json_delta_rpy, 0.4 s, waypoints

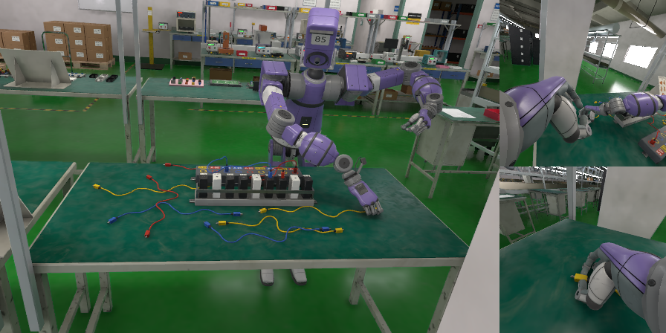R 597 154 -4, -9 47 -88, 98 19 0, 1, tips 18 34 105, 21 57 108, 7 44 70, -10 40 62. L 408 305 264, 4 -77 -64, -98 10 -18, 8, tips 18 -30 107, 18 -64 108, 6 -43 74, -10 -40 66. Base. Camera 1753 -503 692, -91 13 -40, 11 99 7

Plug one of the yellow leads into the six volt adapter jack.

{"right": {"position": {"x": 0.2, "y": -0.1, "z": 0.4}, "grip": 0.00, "thumb": {"thumb_x": 0.4, "thumb_y": 6.3, "thumb_z": -3.1}, "index": {"index_x": -0.9, "index_y": -7.3, "index_z": -4.3}, "middle": {"middle_x": 0.0, "middle_y": 0.0, "middle_z": -5.4}, "ring": {"ring_x": 0.0, "ring_y": 1.0, "ring_z": -5.0}}, "left": {"thumb": {"thumb_x": 0.2, "thumb_y": 0.9, "thumb_z": -0.2}, "index": {"index_x": -0.2, "index_y": -0.6, "index_z": -0.1}, "middle": {"middle_x": -0.1, "middle_y": -0.1, "middle_z": 0.8}, "ring": {"ring_x": 0.0, "ring_y": 0.3, "ring_z": 0.5}}, "base": {"forward": 0.2, "left": -0.2, "turn_left": 0.0}}
